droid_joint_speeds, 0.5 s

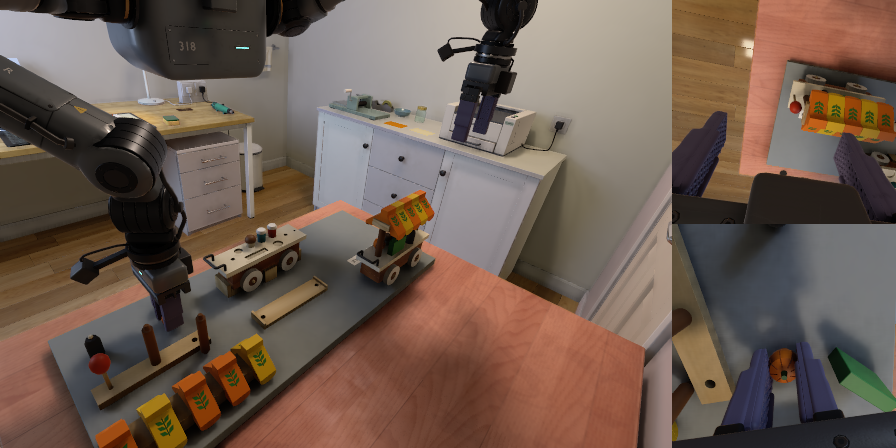R joints 87 55 -122 109 -57 -12 52, 389 -312 41, 0 0 -100, -100 2 0, 22. L joints 120 22 -129 71 -74 34 135, 604 238 331, 0 0 -100, 0 -100 0, 94. Torso joints 624. Base. Camera 839 -454 486, -54 67 -51, 74 66 9

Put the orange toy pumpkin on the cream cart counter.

[0.25, 0.01, 0.09, 0.28, -0.28, 0.11, 0.28, 1.00, 0.00, 0.00, 0.00, 0.00, 0.00, 0.00, 0.00, 0.00, 0.001, 0.000, 0.000, 0.000]
